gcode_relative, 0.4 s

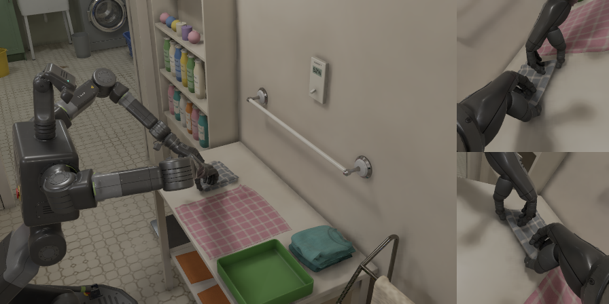R 591 29 758, 8 15 -99, 78 61 15, 31, tips 15 26 124, 21 71 125, 4 73 125, -12 71 122, -28 73 110. L 585 130 759, 9 -15 -99, -78 61 -16, 32, tips 16 -25 124, 21 -72 125, 4 -72 125, -13 -71 122, -28 -74 109. Base. Camera 9 -1461 1841, 37 78 -50, 90 -44 -2

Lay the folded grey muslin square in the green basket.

T1 G91 G1 X3.5 Y-0.8 Z0.6 A2.4 B-2.7 C-0.1 S24.0
T1 M100 (thumb) 0.4 3.9 -0.4
T1 M100 (index) 0.0 -4.4 0.8
T1 M100 (middle) 0.0 -2.8 0.0
T1 M100 (ring) 0.0 -5.4 0.0
T1 M100 (little) -0.1 -8.1 0.0
T2 G91 G1 X4.2 Y0.2 Z-0.4 A-2.2 B-2.4 C-0.2 S0.0
T2 M100 (thumb) 2.6 -31.3 -10.4
T2 M100 (index) -1.0 15.8 -3.5
T2 M100 (middle) 0.0 7.5 -2.2
T2 M100 (ring) 0.0 4.3 0.0
T2 M100 (little) -0.1 4.3 0.0
